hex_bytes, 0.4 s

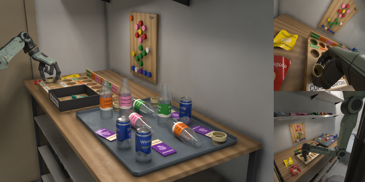R -510 460 1670, 0 100 -1, 100 0 0, 44, tips 20 24 148, 30 87 150, 8 86 150, -13 52 67. Base. Camera 523, 0 31 95, 100 0 0

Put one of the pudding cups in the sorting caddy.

8047FF81F800800800BEF8007C57FF8078267FD801819802800800800800800800
